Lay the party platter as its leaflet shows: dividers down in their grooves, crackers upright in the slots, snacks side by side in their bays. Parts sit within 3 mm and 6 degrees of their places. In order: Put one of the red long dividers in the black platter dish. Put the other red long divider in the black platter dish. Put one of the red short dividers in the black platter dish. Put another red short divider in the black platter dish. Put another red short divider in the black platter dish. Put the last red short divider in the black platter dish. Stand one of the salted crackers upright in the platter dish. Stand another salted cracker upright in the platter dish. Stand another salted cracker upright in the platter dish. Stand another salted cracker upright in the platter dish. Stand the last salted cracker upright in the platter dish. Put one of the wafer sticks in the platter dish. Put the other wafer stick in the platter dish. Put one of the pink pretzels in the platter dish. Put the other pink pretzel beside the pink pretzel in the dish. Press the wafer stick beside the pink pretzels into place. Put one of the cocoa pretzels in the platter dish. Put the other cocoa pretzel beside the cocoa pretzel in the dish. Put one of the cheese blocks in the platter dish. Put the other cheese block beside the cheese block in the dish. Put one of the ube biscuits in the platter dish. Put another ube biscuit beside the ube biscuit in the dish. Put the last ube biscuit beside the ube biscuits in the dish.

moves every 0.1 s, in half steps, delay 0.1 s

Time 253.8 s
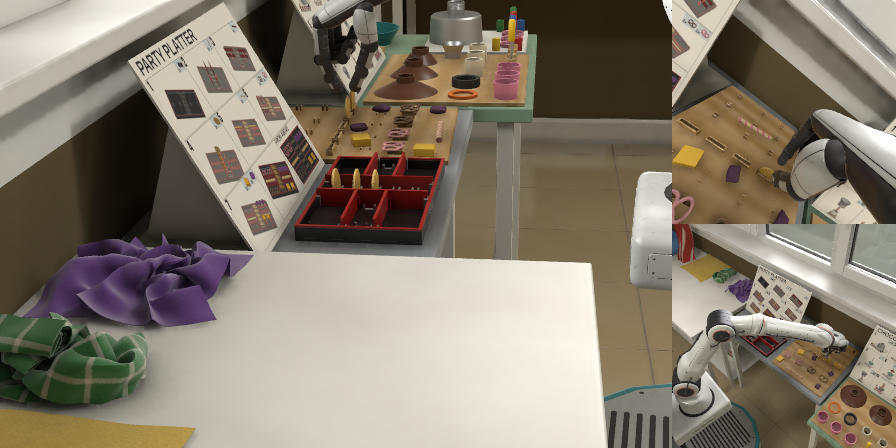C521 R499615728500600499401500514001t521550676i522583678m509562605r486557594l470555585e600518658

R501520498
R501508498i500501501
R501502498
hold
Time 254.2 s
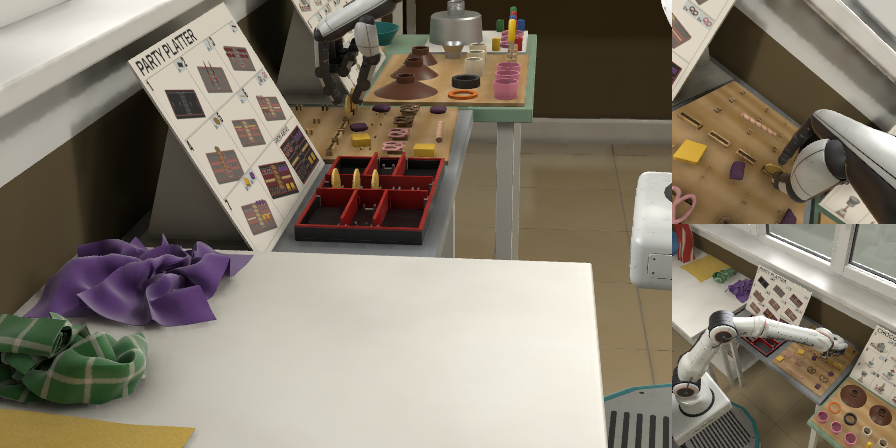C521 R500620728500600499401500514003t521548676i522584678m509562606r486557594l470555585e599519659

hold
Rt500502500i500497500
Rt500504500i500494500
hold
Rt500504501i501494500
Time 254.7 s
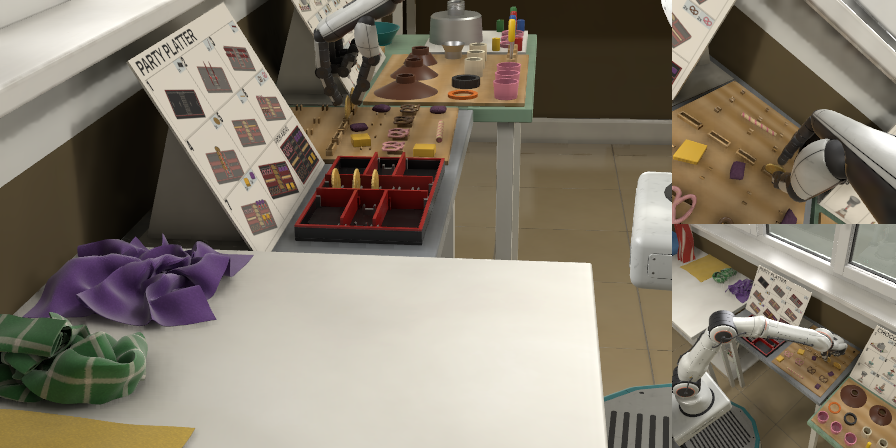C521 R500620728500600499401500514001t521550676i522582679m509562605r486557594l470555585e599519659

Rt500503501i501494500
Rt500504500i501494500
Rt500506499
Ri501495498
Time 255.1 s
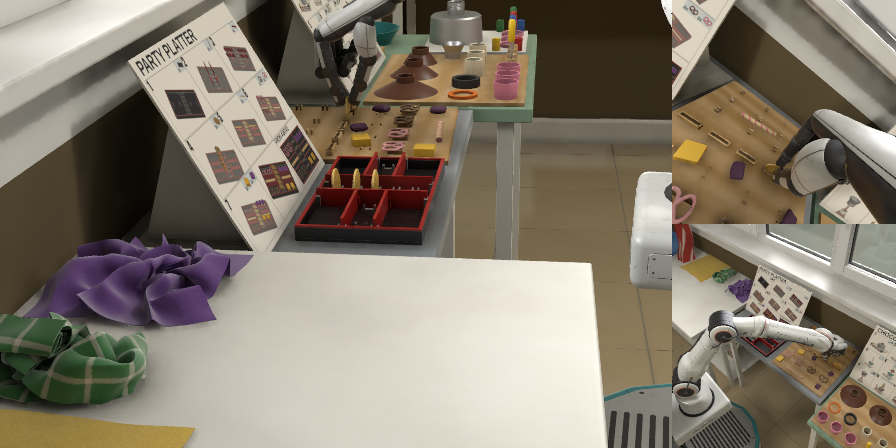C521 R500620728500600499401500514000t521553677i523576679m509562605r486557594l470555585e599519659

Rt501509497i501492497m500500497r500500497l500501497
Rt502513495i502489495m500499495r500500496l501500496
Rt501515495r500500496l501501496
Rt501515495i501492497m500500495r500500496l501501496
